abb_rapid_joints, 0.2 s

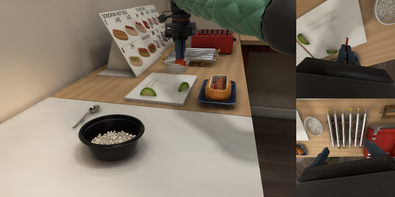R joints 2 114 13 99 117 -100 24, 589 -653 268, 0 0 -100, -17 -99 0, 110. L joints 104 0 -87 81 103 -94 22, 714 -286 111, 1 0 -100, -86 -51 0, 6. Torso joints 455. Camera 898 631 323, -6 -92 -38, -100 8 -3
T_ROB_R: MoveAbsJ [2.3,114.4,13.5,99.0,116.7,-100.3,23.7], vmax, fine, tool0;
T_ROB_R: g_MoveTo 110.0;
T_ROB_L: MoveAbsJ [104.1,0.2,-87.4,81.0,102.8,-94.0,22.5], vmax, fine, tool0;
T_ROB_L: g_MoveTo 5.5;
Set_torso [454.8];

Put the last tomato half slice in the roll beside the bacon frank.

T_ROB_R: MoveAbsJ [2.4,114.3,13.4,99.0,116.6,-100.3,23.7], vmax, fine, tool0;
T_ROB_L: MoveAbsJ [103.2,4.3,-85.9,88.6,102.8,-95.1,9.7], vmax, fine, tool0;
T_ROB_L: g_MoveTo 7.6;
Set_torso [455.7];
